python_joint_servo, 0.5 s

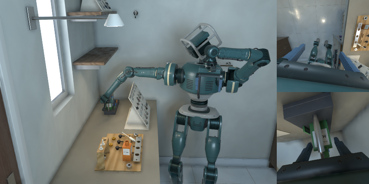R joints 14 93 -85 57 -93 72 -43, -48 -784 897, -83 -24 -51, 27 -96 0, 70. L joints 134 22 -103 88 -50 97 -116, 411 68 1261, 0 0 -100, 0 -100 0, 110. Torso joints 446. Base. Camera 1693 108 1683, -89 -31 -34, -33 94 -1
right.servo_j([0.239, 1.627, -1.491, 0.988, -1.629, 1.248, -0.745])
right.gripper.move(0.070)
left.servo_j([2.331, 0.385, -1.790, 1.537, -0.878, 1.686, -2.026])
left.gripper.move(0.110)
torso.move(0.446)
base.move(0.000, 0.000, 0.000)

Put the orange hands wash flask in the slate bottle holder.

right.servo_j([0.331, 1.677, -1.303, 1.133, -1.724, 1.446, -0.681])
left.servo_j([2.331, 0.384, -1.791, 1.535, -0.878, 1.686, -2.027])
